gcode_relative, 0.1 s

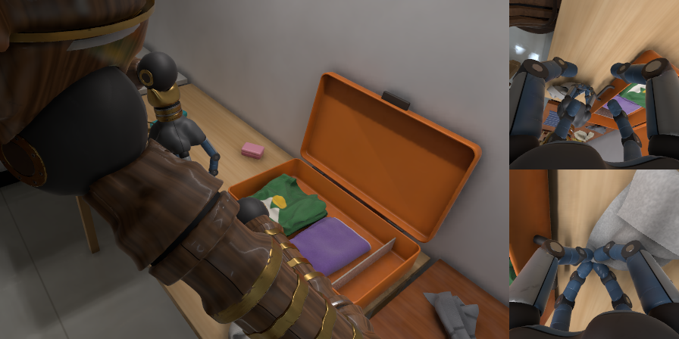R 469 -270 25, 26 -4 -97, -58 79 -18, 7, tips 0 -15 173, 15 -2 173, -1 12 172, -14 -2 173. L 475 -42 218, 1 -26 -97, 56 80 -21, 80, tips 0 49 179, 49 0 179, 0 -50 179, -49 0 179. Base. Camera -97 -526 850, 70 37 -61, 52 -85 8

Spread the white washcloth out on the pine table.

T1 G91 G1 X-0.3 Y-0.4 Z-0.9 A0.0 B0.0 C0.0 S0.2
T1 M100 (index) -1.1 0.1 -0.5
T1 M100 (middle) 0.0 -1.2 -0.6
T1 M100 (ring) 1.1 0.8 -0.5
T2 G91 G1 X0.0 Y0.0 Z0.0 A0.0 B0.0 C0.0 S80.0
